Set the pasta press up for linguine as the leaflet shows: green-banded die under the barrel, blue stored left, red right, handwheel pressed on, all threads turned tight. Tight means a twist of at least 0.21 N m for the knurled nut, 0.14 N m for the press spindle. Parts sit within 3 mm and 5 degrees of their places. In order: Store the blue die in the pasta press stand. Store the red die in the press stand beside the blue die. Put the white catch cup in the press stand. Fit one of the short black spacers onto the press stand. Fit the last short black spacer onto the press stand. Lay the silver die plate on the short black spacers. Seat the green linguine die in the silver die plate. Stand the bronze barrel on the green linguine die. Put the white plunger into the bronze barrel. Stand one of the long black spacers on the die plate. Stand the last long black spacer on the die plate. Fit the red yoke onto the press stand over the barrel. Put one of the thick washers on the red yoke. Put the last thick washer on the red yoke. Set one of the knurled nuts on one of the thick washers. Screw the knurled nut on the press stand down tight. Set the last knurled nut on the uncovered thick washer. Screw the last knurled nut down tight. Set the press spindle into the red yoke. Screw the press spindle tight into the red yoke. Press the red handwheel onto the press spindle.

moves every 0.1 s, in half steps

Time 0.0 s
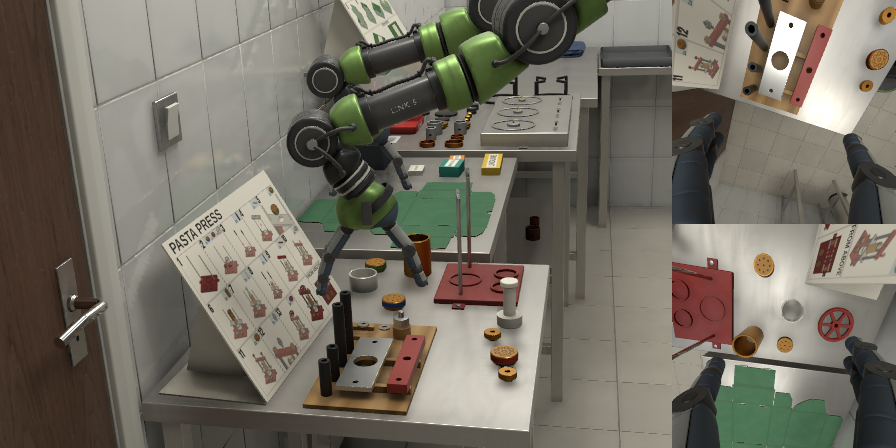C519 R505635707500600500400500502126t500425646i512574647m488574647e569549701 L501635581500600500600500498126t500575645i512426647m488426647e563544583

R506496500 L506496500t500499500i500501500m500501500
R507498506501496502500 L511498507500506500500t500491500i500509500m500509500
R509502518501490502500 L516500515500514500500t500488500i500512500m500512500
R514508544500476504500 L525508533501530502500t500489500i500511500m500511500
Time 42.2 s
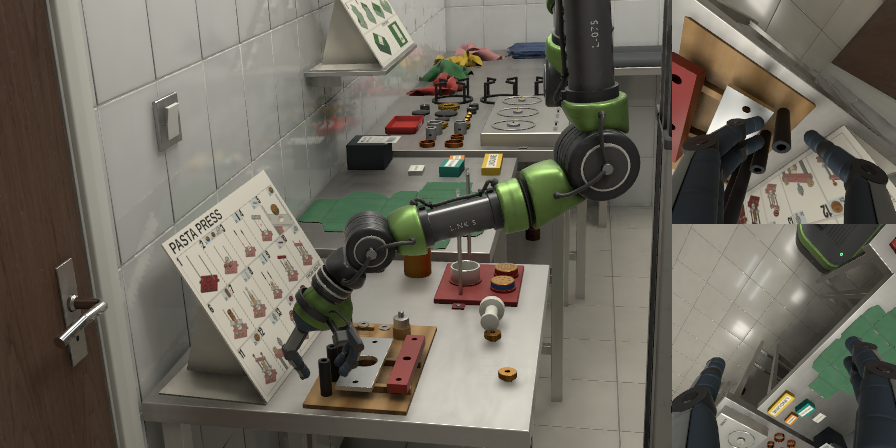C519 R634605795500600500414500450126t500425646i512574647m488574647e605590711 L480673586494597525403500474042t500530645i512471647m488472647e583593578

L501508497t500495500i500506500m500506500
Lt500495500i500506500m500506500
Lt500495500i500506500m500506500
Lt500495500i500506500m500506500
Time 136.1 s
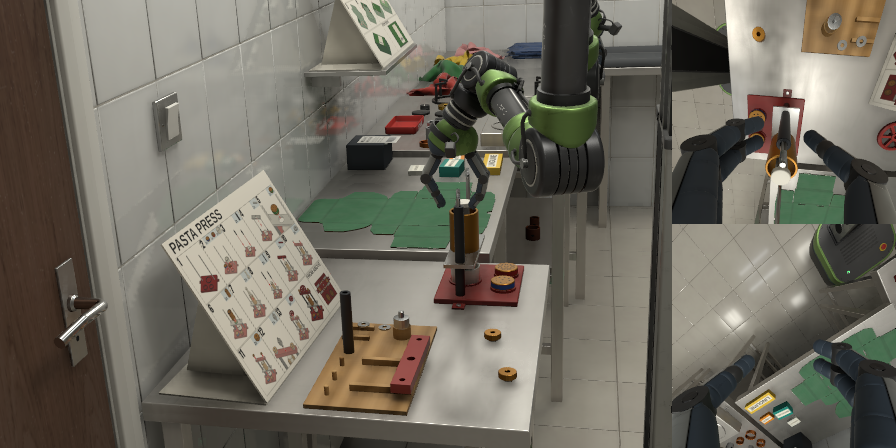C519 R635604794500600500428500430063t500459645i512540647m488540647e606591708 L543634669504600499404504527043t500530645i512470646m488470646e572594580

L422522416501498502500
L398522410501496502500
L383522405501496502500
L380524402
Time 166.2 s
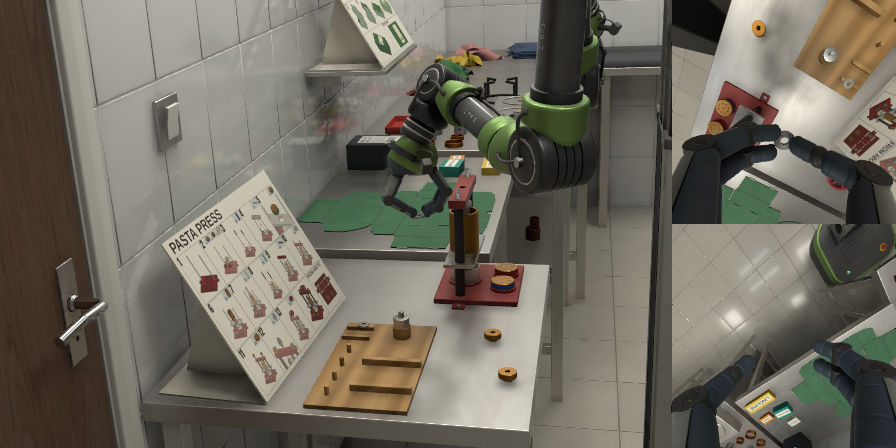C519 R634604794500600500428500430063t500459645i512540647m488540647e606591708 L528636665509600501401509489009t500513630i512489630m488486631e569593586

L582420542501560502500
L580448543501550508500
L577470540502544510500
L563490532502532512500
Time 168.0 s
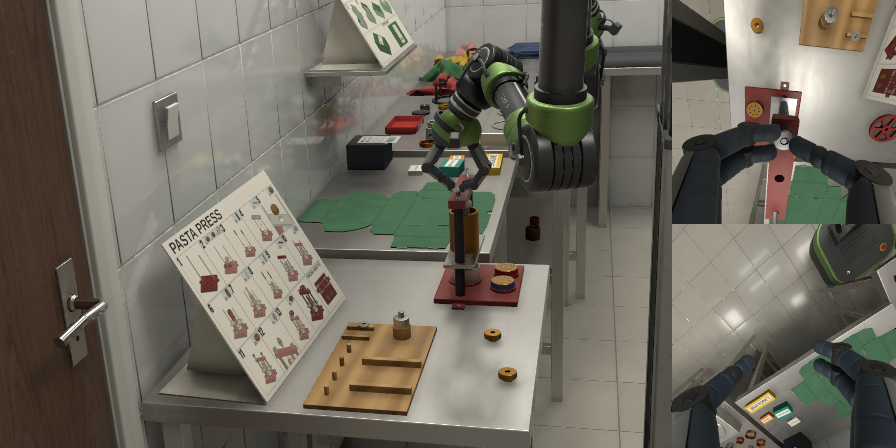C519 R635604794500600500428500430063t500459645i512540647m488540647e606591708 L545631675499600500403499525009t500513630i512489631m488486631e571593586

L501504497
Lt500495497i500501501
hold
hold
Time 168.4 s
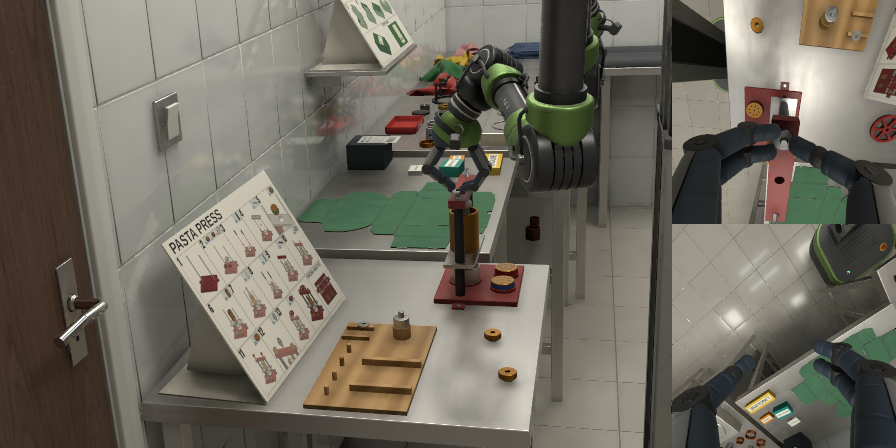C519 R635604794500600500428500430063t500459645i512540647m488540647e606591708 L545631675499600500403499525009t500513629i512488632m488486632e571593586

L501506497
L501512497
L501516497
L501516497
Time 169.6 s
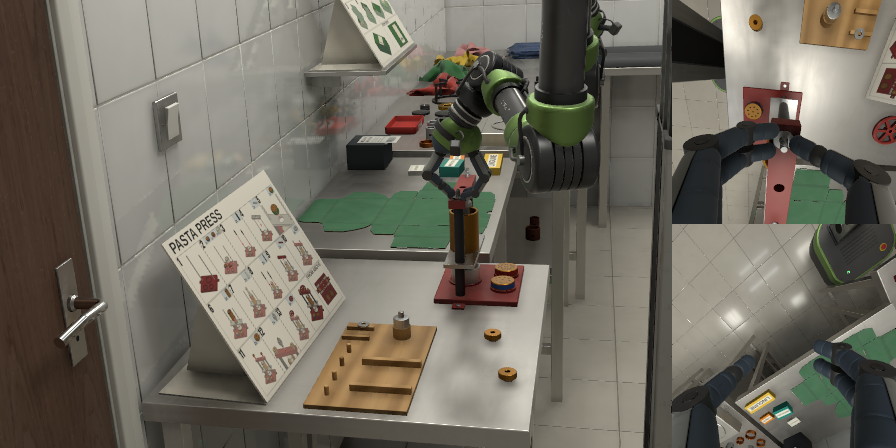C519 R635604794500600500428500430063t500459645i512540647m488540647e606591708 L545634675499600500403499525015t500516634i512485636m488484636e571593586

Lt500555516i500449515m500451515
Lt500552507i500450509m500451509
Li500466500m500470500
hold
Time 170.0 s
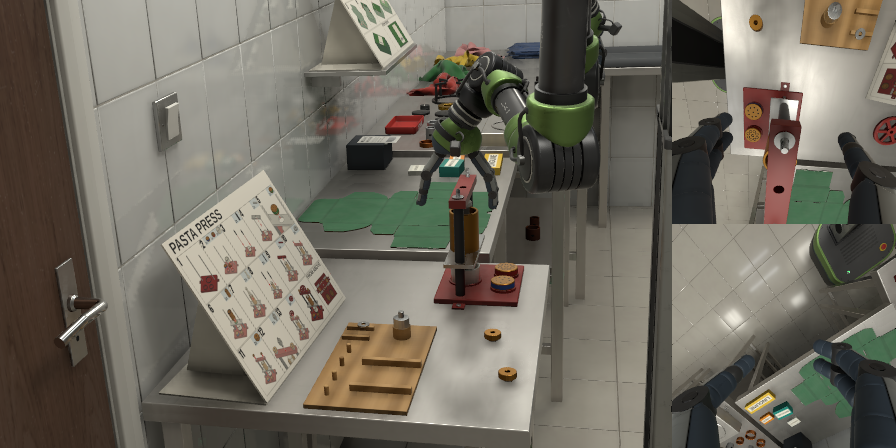C519 R635604794500600500428500430063t500459645i512540647m488540647e606591708 L545635675500600500403500525122t500572647i512433648m488433649e571594586

Lt500505499i500490498m500491498
Lt500502499
L501492497t500492500i500506499m500506499
L499478498t500489499i500511499m500510499
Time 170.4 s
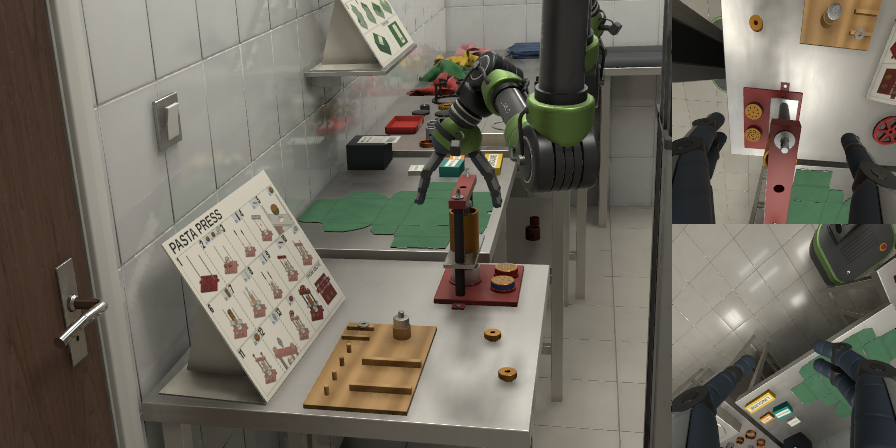C519 R635604794500600500428500430063t500459645i512540647m488540647e606591708 L545634675499600500403499525122t500570646i512431648m488432648e571594586

L499466498t500489499m500510499
L499462498t500490499i500510499m500509499
L493474486499496498500t500488500i500512500m500511500
L479498467499486496500t500487500i500512500m500512500
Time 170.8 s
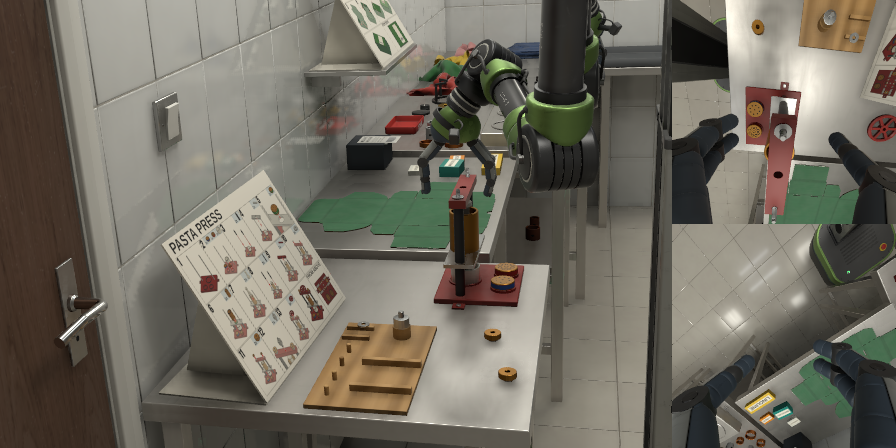C519 R635604794500600500428500430063t500459645i512540647m488540647e606591708 L544629674500600500403500524095t500556645i512445647m488445647e571593586

L461528442500474494500t500488500i500512500m500512500
L445556422499464492500t500488500i500512500m500512500
L428576412500448494500t500488500i500512500m500512500
L412590413499432498500t500488500i500512500m500512500
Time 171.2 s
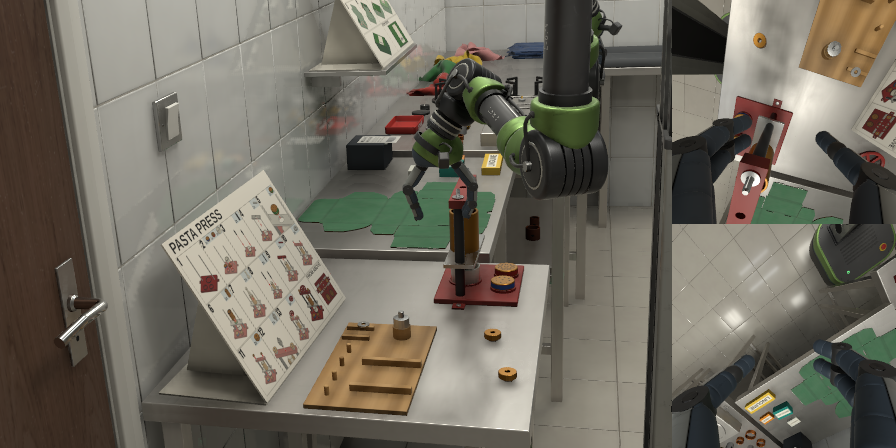C519 R635604794500600500428500430063t500459645i512540647m488540647e606591708 L535638662504600500400504500066t500542645i512459646m488458647e572594580

L399594425499416503500t500488500i500512500m500512500
L388596435499406503500t500488500i500512500m500512500
L382594446498400505500t500488500i500512500m500512500
L377594452498398505500t500498500i500502500m500502500
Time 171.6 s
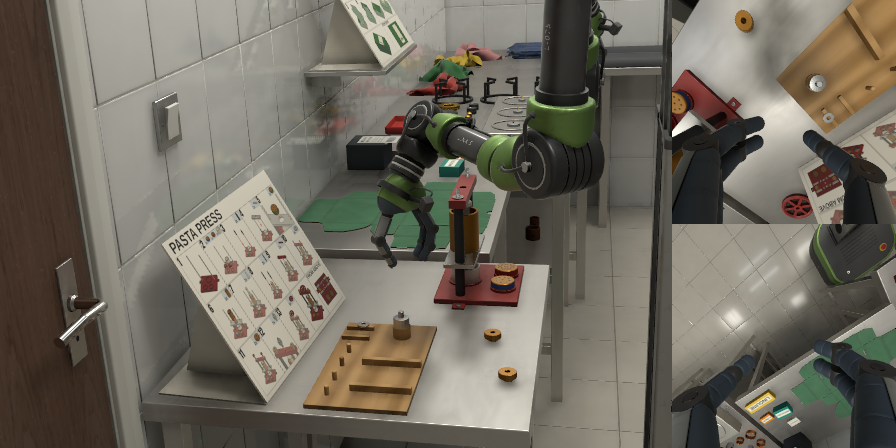C519 R635604794499600500428499430063t500459645i512540647m488540647e606591708 L516655651503600502414504448039t500528646i512472647m488472647e570594582

L384588458498402505500t500494499i500505499m500505499
L400582463497412503500t500499500i500501500m500501500
L425566471497428503500t500495499i500504499m500504499
L449548478497448503500t500498500i500502500m500503500
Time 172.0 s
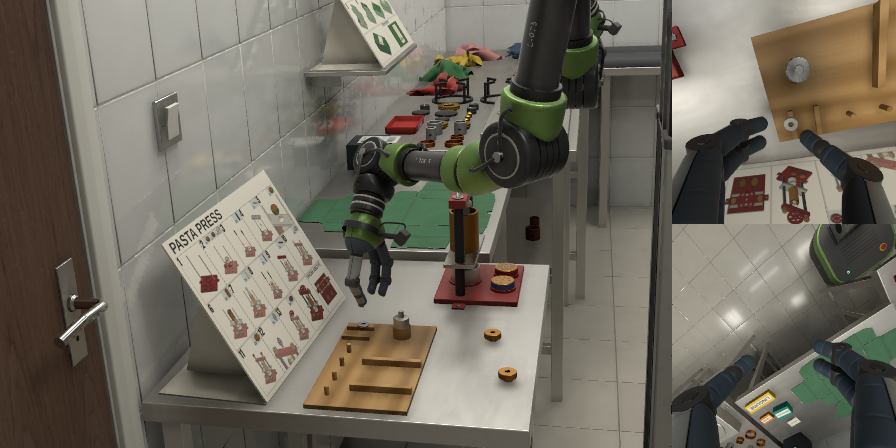C519 R634604794500600500428500430063t500459645i512540647m488540647e606591708 L499668645501600501449501414034t500525645i512475646m488474646e561592593

L470528488497468503500i500501500m500502500
Lt500496499i500503500m500503500
L497504497t500499500i500500501m500500501
Lt500497500i500503500m500503500
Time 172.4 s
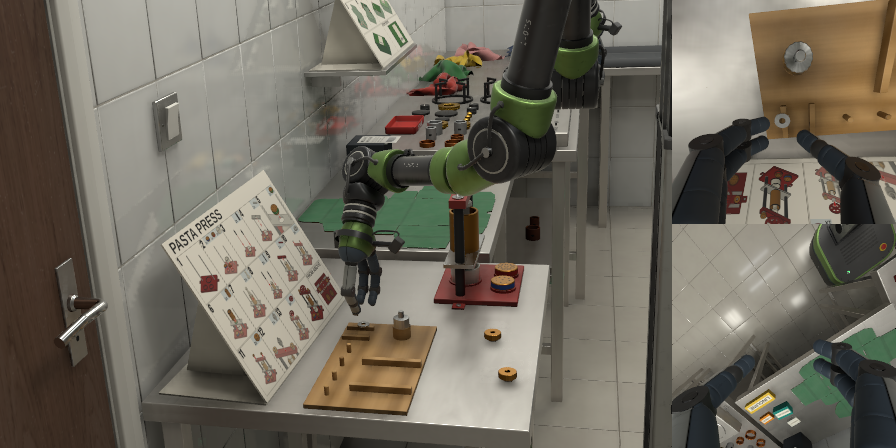C519 R634604794500600500428500430063t500459645i512540647m488540647e606591708 L497671645500600500458500409030t500523645i512476646m488476647e557591597

Lt500502501i500500501m500500501
Lm500501500
L501500497m500499500
L501508497
L502520495
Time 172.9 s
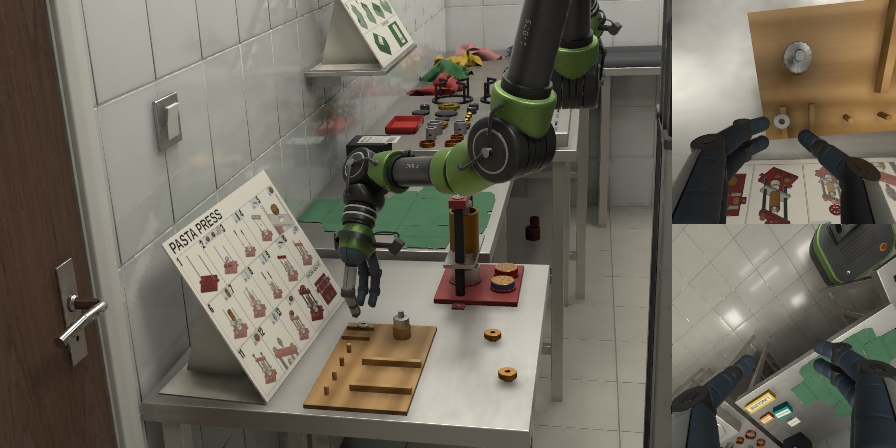C519 R634604794500600500428500430063t500459645i512540647m488540647e606591708 L497672644500600500458500409031t500524645i512476647m488476647e557591597

L502534495
L502544495
L500542496
L501534497
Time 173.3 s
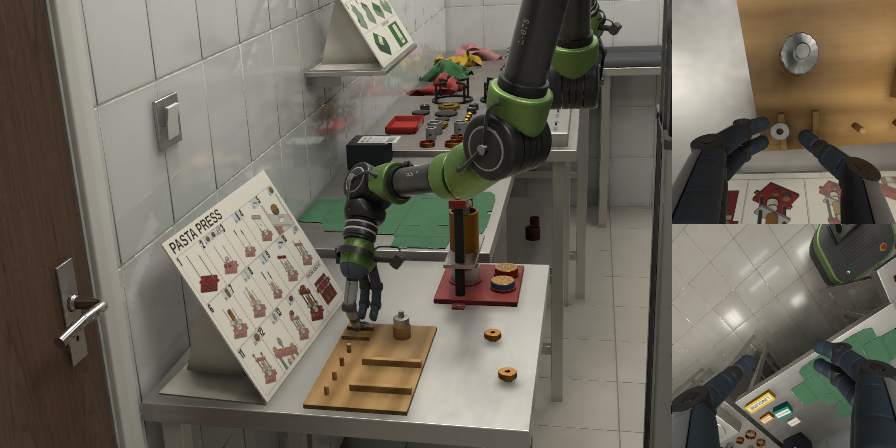C519 R634604794500600500428500430063t500459645i512540647m488540647e606591708 L497679644500600500458500409031t500524645i512476647m488476647e555590598

L501520497502500499500
L501510497
hold
hold
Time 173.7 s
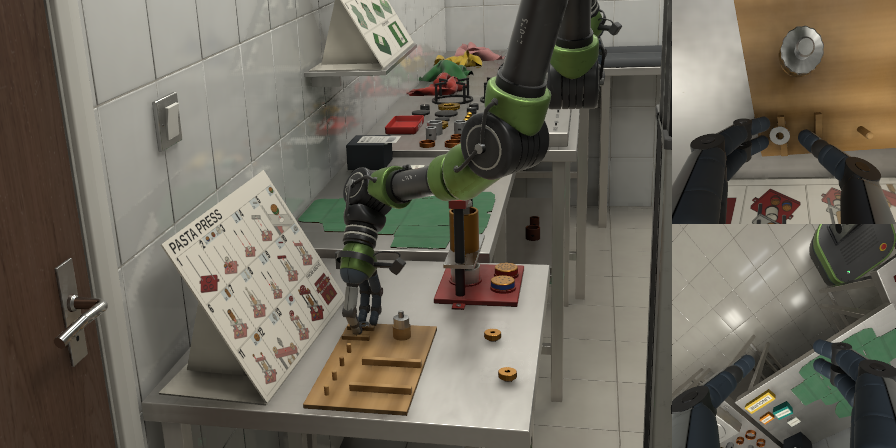C519 R635604794500600500428500430063t500459645i512540647m488540647e606591708 L497681644500600500458501409031t500524645i512476647m488476647e555590599

hold
Li500500499
Lt500495500i500506500m500505500
hold
Lm500505500
Lt500495500i500506500m500505500
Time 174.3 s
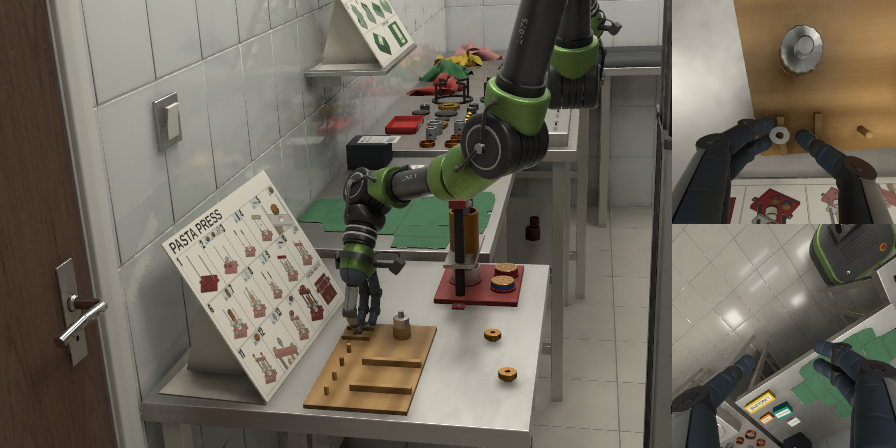C519 R634604794500600500428500430063t500459645i512540647m488540647e606591708 L497681644500600500458500409023t500521645i512481647m488480647e554590599

Lt500495500i500506500m500505500
Lt500495500i500506500m500505500
Lt500495500i500506500m500505500
Lt500499500i500502500m500501500
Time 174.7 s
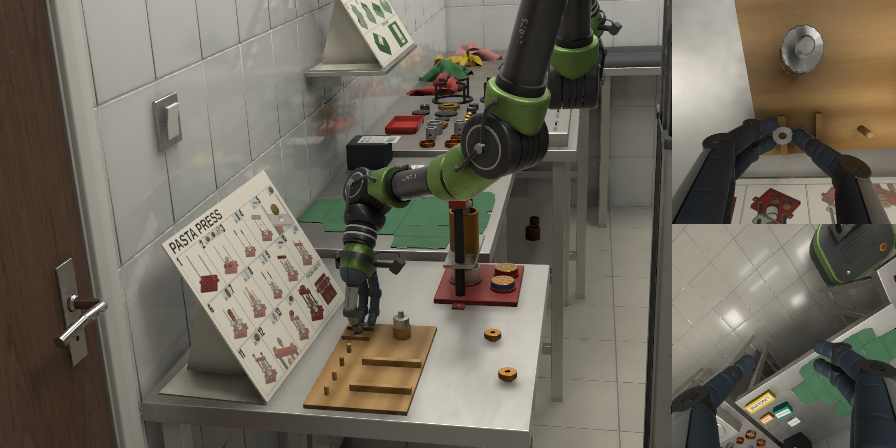C519 R635604794500600500428500430063t500459645i512540647m488540647e606591708 L497681644500600501458501409015t500517646i512485647m488485647e554590599

Lt500496498i500504498m500503498
Lt500494498i500505498m500504498
Lt500494498i500505498
Li500506498m500505499
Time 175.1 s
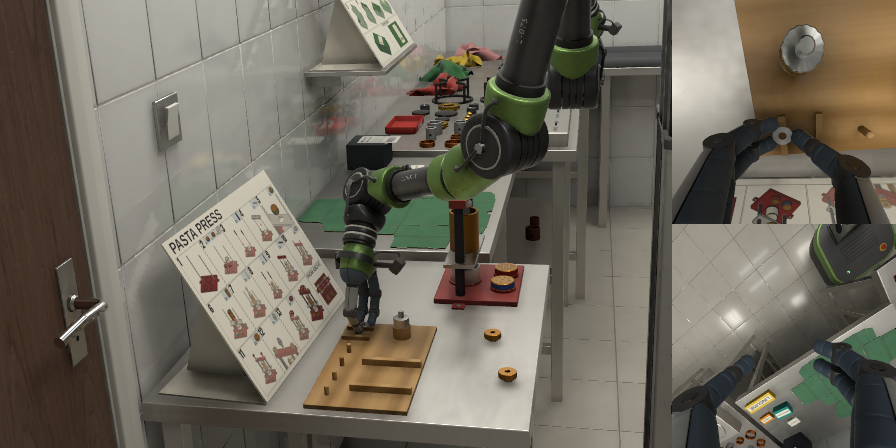C519 R634604794500600500428500430063t500459645i512540647m488540647e606591708 L497681644500600501458501409014t500516645i512486647m488485646e554590599

hold
hold
L501488497
L504474499
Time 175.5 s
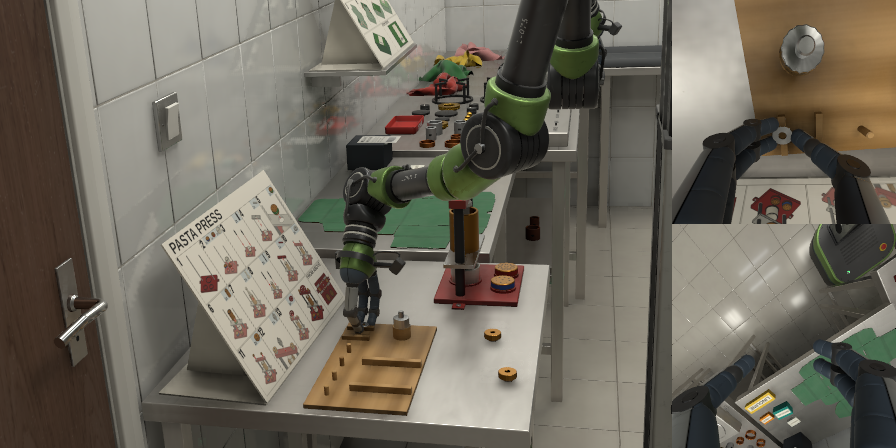C519 R634604794500600500428500430063t500459645i512540647m488540647e606591708 L497681644500600500458501409013t500516645i512486647m488486647e555590599

L511456513500506500500
L521444528500514500500
L536428555502528499500
L550416575504538499500
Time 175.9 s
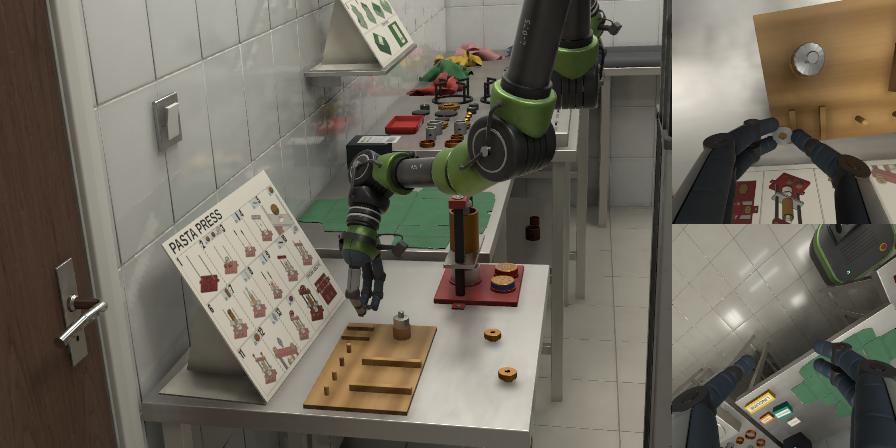C519 R634604794500600500428500430063t500459645i512540647m488540647e606591708 L499672649500600501452501412013t500516645i512486647m488486647e557591598

L562410592503548497500
L568408601503554497500
L572408606502560499500
L572410607501564502500
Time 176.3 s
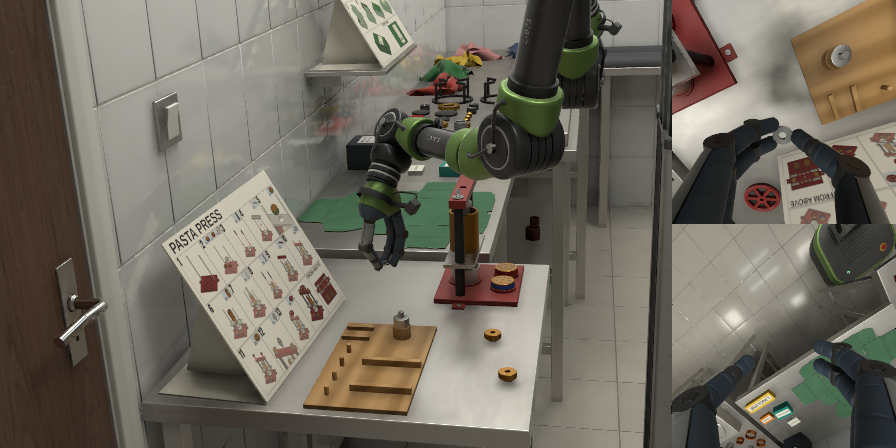C519 R634604794500600500428500430063t500459645i512540647m488540647e606591708 L510657665502600502428502431013t500516645i512486647m488486647e561591600

L577412608499566503500
L579412607499568503500
L582410604499564503500
L583410601499560503500
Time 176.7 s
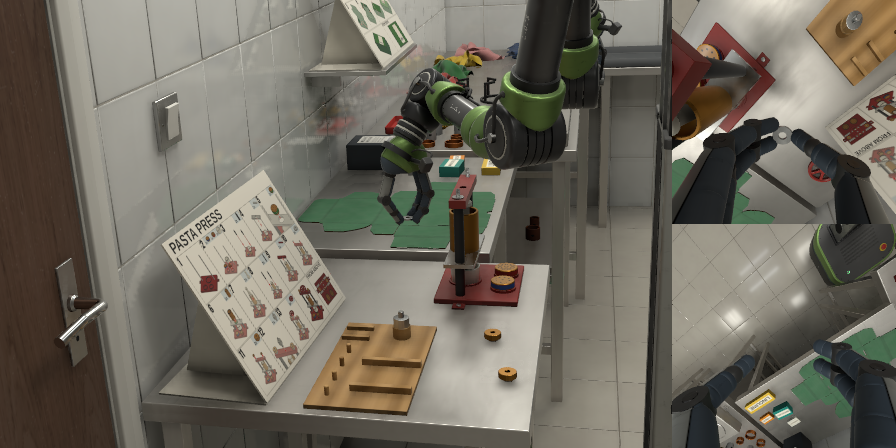C519 R634604794500600500428500430063t500459645i512540647m488540647e606591708 L523642684500600500407500464013t500516645i512486647m488486647e564589607

L585410596501556502500
L588412593501554502500
L591424583502550499500
L589442573502548499500
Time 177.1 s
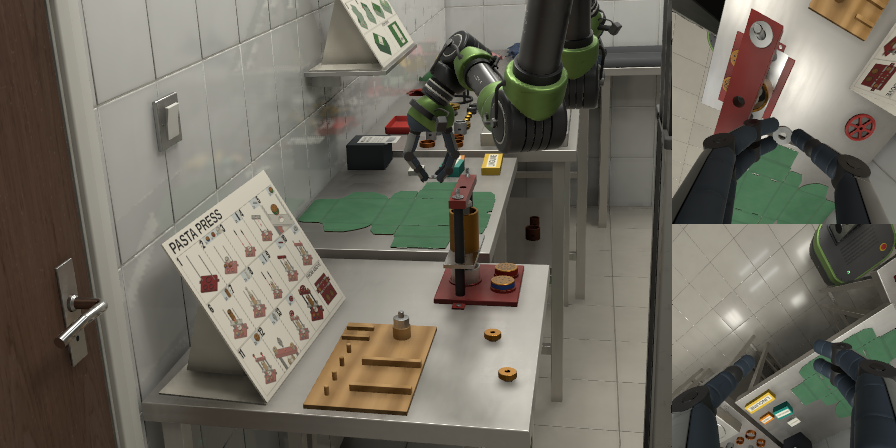C519 R634604794500600500428500430063t500459645i512540647m488540647e606591708 L537627700499600500400499495013t500516645i512486647m488486647e567585617

L583472556502544499500
L574494543500540500500
L559512527499532498500
L542516516501524497500
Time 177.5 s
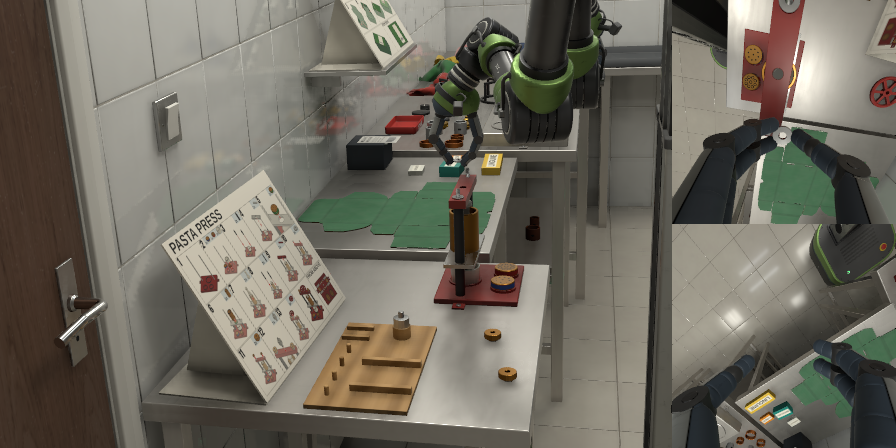C519 R635604794500600500428500430063t500459645i512540647m488540647e606591708 L550624709499600500402499519013t500516645i512486647m488486647e571584621

L526514507
hold
hold
hold
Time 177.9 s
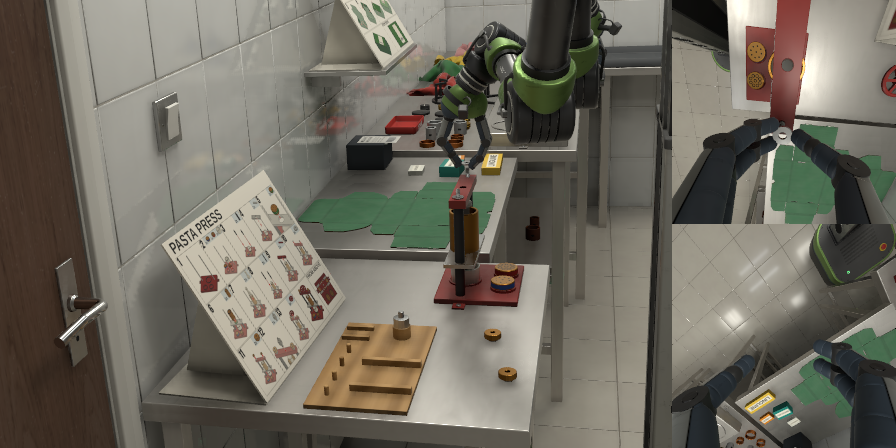C519 R634604794500600500428500430063t500459645i512540647m488540647e606591708 L554626710500600500403500525013t500516645i512486647m488486647e572584620

hold
L500502496
L502506495
L502512495498502501500
L503516497
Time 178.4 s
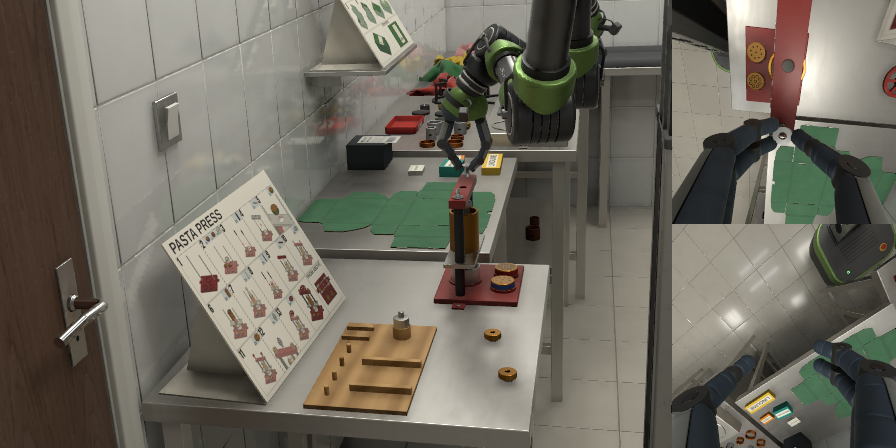C519 R635604794500600500428500430063t500459645i512540647m488540647e606591708 L554628710500600500403500525013t500516645i512486647m488486647e572584620

L501518497
L501518497
hold
hold
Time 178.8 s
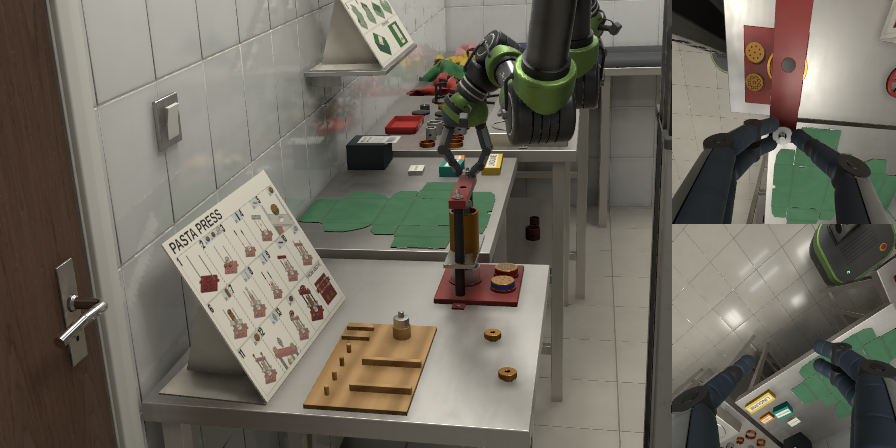C519 R635604794500600500428500430063t500459645i512540647m488540647e606591708 L554630710500600499403500526013t500516645i512486647m488486647e572584620

L501502497
hold
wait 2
Lt500497499i500503499m500502499
Lt500499500i500501500m500500501
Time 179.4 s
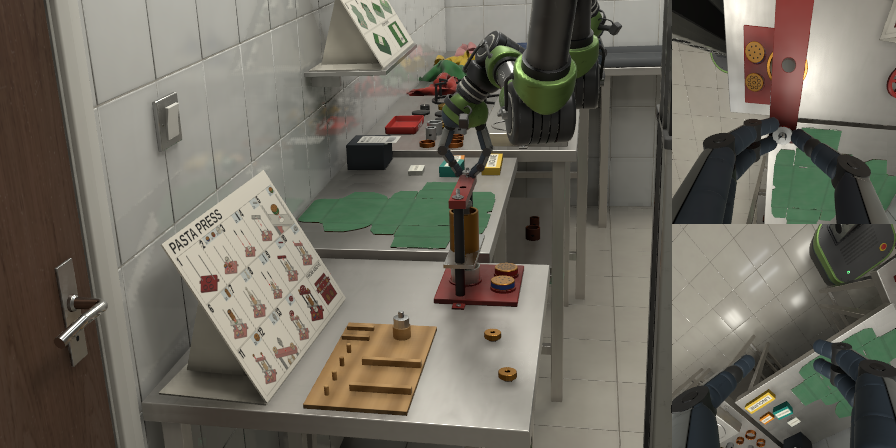C519 R635604794500600500428500430063t500459645i512540647m488540647e606591708 L554631710500600499403500526013t500516645i512486647m488486647e572584620

Lt500502500i500498500m500498500
Lt500503500i500497500m500497500
Lt500504500i500496500m500496500
Lt500506500i500492500m500492500
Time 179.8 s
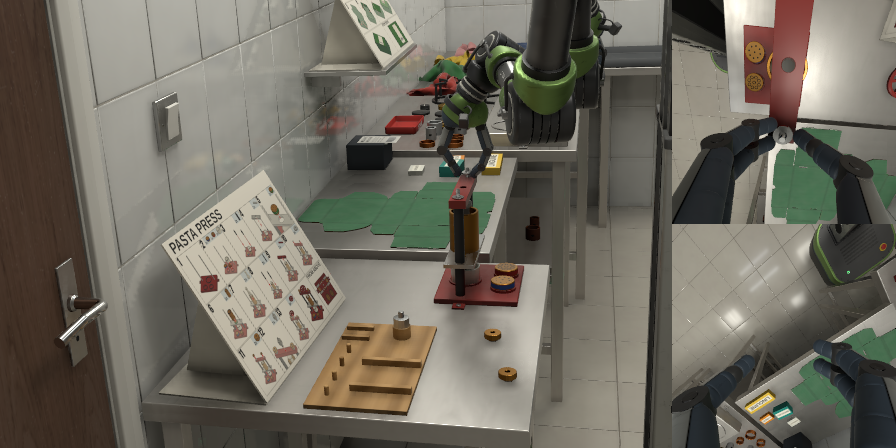C519 R635604794500600500428500430063t500459645i512540647m488540647e606591708 L554631710500600500403500526019t500519646i512484647m488483647e572584620

Li500494500m500492500
Lt500503500i500495500
Lm500497500
Lm500500499
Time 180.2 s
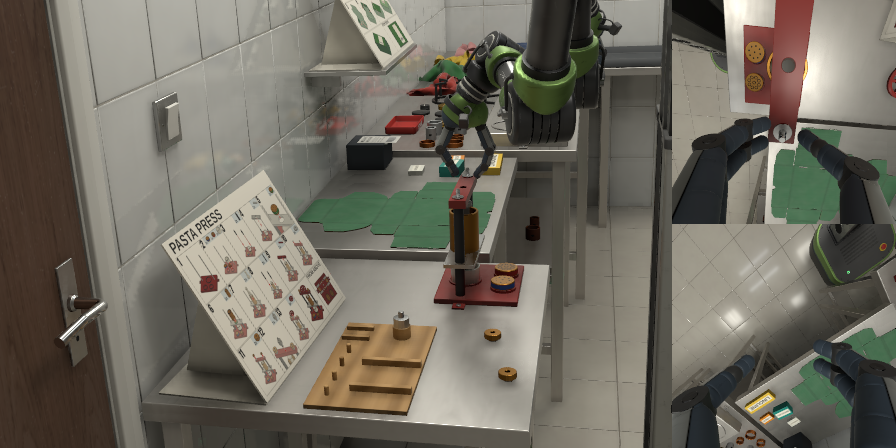C519 R635604794500600500428500430063t500459645i512540647m488540647e606591708 L554631710500600499403500526030t500524646i512477647m488477647e572584620

Lm500501500
hold
Lm500501500
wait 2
L501486497t500508500i500492500m500492500
L500472496500498500500t500512500i500488500m500488500
L495464487501496497500
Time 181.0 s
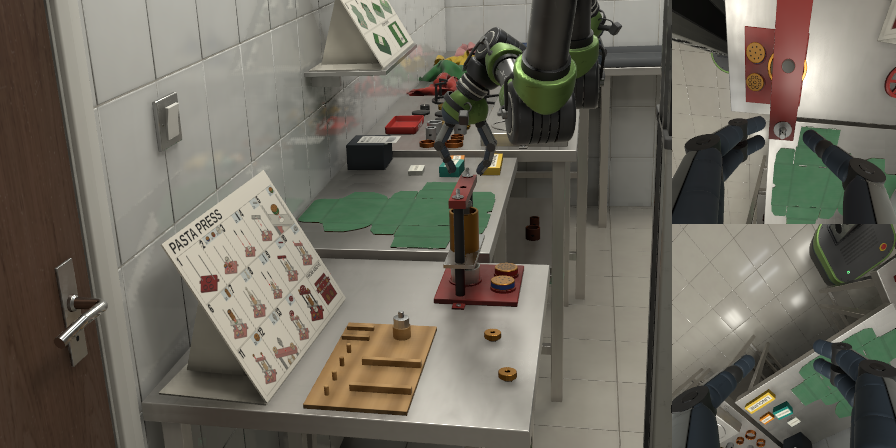C519 R634604794500600500428500430063t500459645i512540647m488540647e606591708 L554628710500600500403500525045t500532646i512469647m488470647e572584620

L490466474499492492500
L480472446496486484500
L469480418495478474500
L458486388496468465500
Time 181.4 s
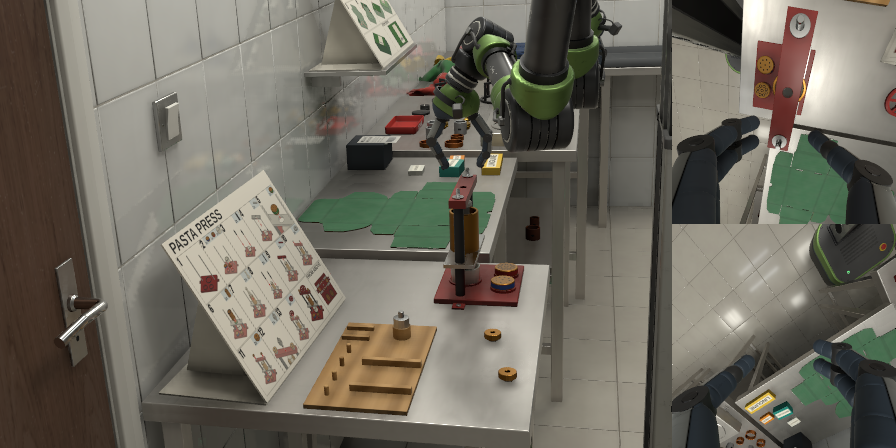C519 R635604794500600500428499430063t500459645i512540647m488540647e606591708 L550624701510599499402511516053t500535646i512465647m488465647e569586616

L451494364496460461500
L455506350499454462500
L465518344499448468500
L482534344501442480500
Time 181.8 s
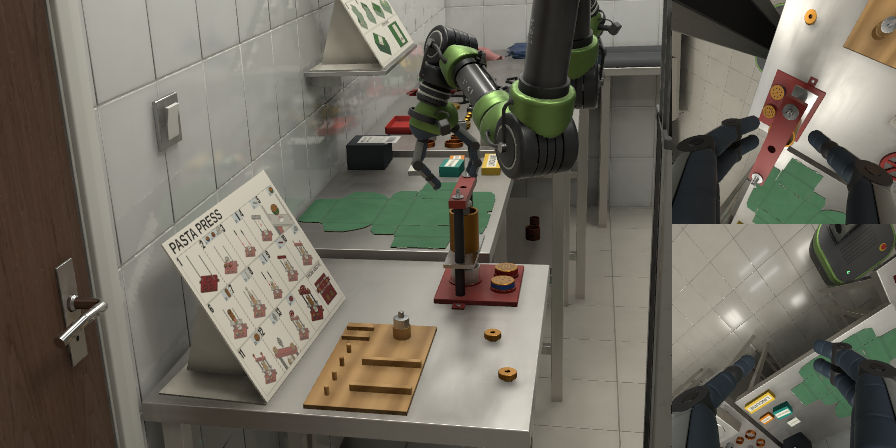C519 R634604794500600500428500430063t500459645i512540647m488540647e606591708 L543625676531595504406531489053t500535646i512465647m488465647e566591599

L496548348499436492500
L510562351497434503500
L519572356493432511500
L523580361490434514500
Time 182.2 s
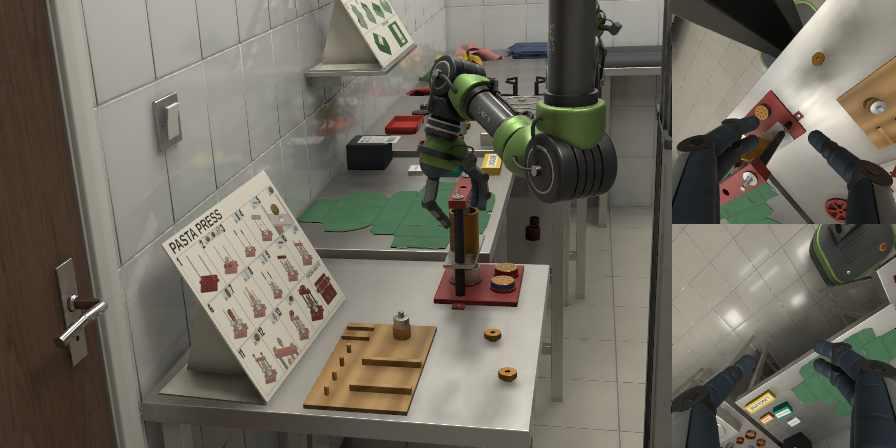C519 R635604794500600500428500430063t500459645i512540647m488540647e606591708 L545636652526596515417530453053t500535646i512465647m488465647e573594575

L524584365489434517500
L524588369485434516500
L524592371483436517500
L522592372480436516500
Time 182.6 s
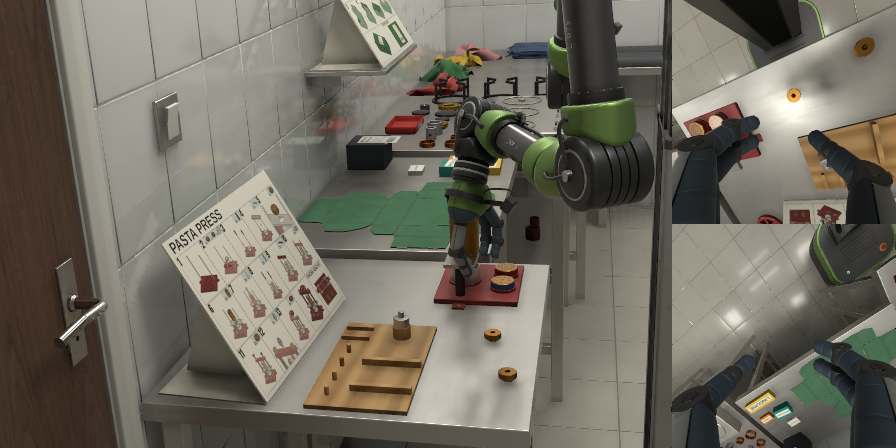C519 R635604794500600500428500430063t500459645i512540647m488540647e606591708 L548651630511598513439517423053t500535646i512465647m488465647e580591556

L522590370480438514500
L521586368480438510500
L521582368483440506500
L519574375487444505500
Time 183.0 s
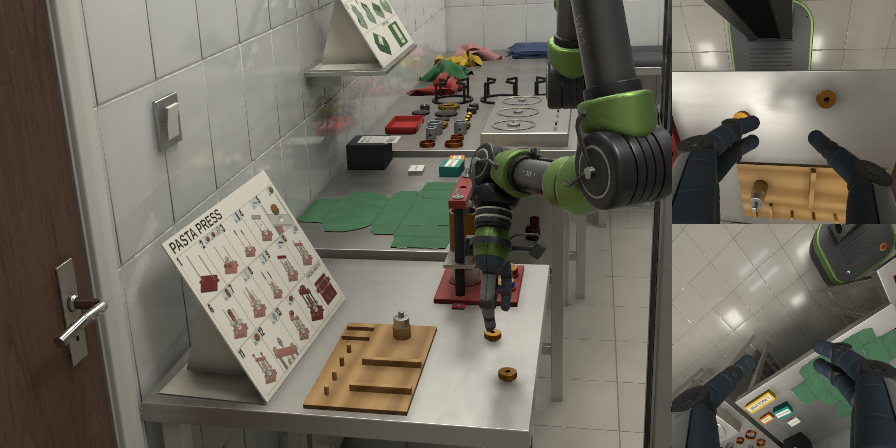C519 R635604794500600500428500430063t500459645i512540647m488540647e606591708 L552666607502600505469505405053t500535646i512465647m488465647e584587545

L516564389489450504500
L511546417492462501500
L509530443494474500500
L504516471
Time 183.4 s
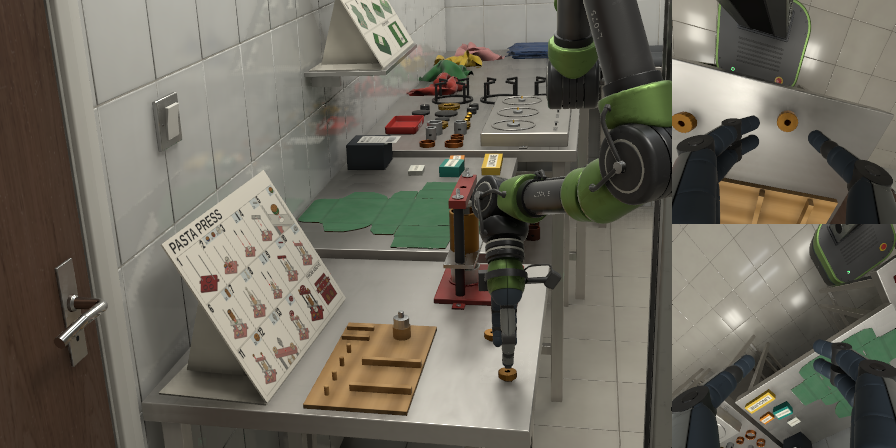C519 R635604794499600500428500430063t500459645i512540647m488540647e606591708 L554674594500600501491501400053t500535646i512465647m488465647e591584541

hold
hold
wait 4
L498500501
hold
